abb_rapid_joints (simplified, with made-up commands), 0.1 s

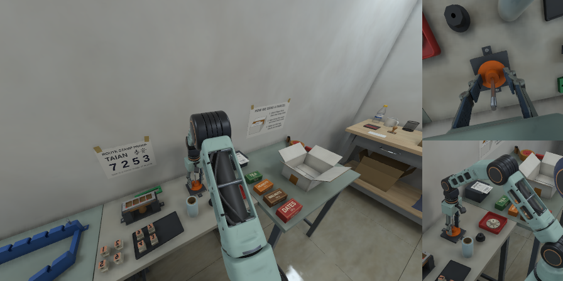R joints 1 46 -2 85 3 50 -13, 598 -15 902, -1 1 -100, -16 99 1, 56. Torso joints 380. Base. Camera 5 104 1541, 81 -30 -50, -34 -94 0
MoveAbsJ [0.5,45.7,-2.1,84.7,2.9,50.0,-13.1], v10, fine, tool0;
g_MoveTo 55.9;
Set_torso [380.5];
Set_base [0.0,0.0,0.0];

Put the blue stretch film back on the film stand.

MoveAbsJ [0.5,45.5,-2.1,84.7,2.9,50.2,-13.1], v10, fine, tool0;
